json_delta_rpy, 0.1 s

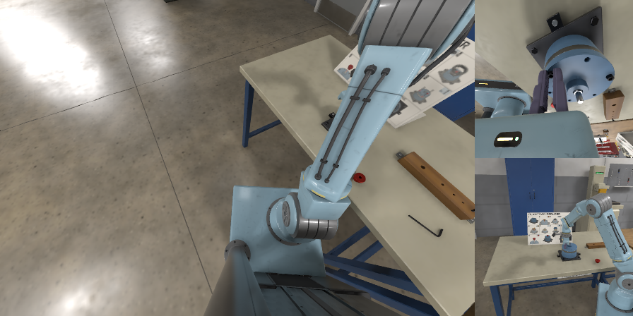R 465 -217 961, 2 1 -100, 32 -95 0, 8. Camera 2 188 1429, 43 3 -90, 6 -100 0

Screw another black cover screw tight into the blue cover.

{"arm": {"position": {"x": -0.8, "y": -0.3, "z": 0.0}, "rotation": {"roll": 0.1, "pitch": 0.0, "yaw": -12.6}, "grip": 0.00}}
